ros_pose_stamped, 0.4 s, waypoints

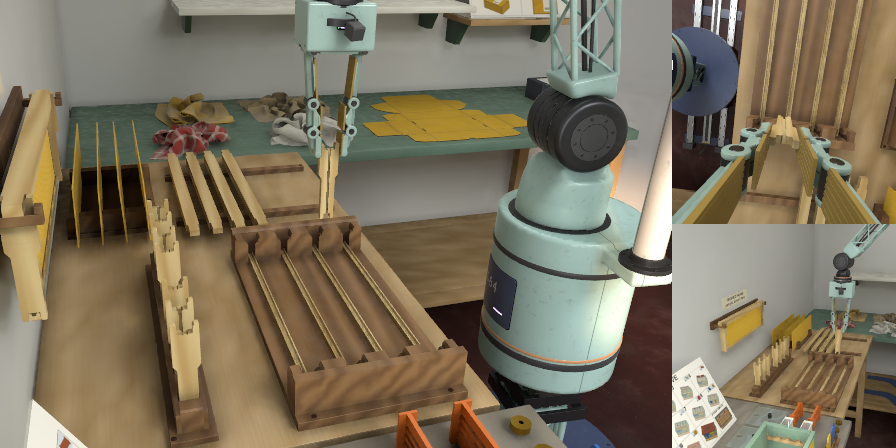R 498 -21 246, 2 2 -100, 99 10 2, 34. Base. Camera 743 1097 621, -21 -88 -42, -98 21 4
pose: {position: {x: 0.4982, y: -0.0211, z: 0.2458}, orientation: {x: 0.670, y: 0.742, z: 0.014, w: 0.000}}
gripper: {position: 0.0338}
base: {forward: 0.0000, left: 0.0000, turn_left: 0.000}

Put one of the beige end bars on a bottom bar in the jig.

pose: {position: {x: 0.4562, y: -0.0568, z: 0.2287}, orientation: {x: 0.671, y: 0.742, z: 0.001, w: 0.000}}
gripper: {position: 0.0245}
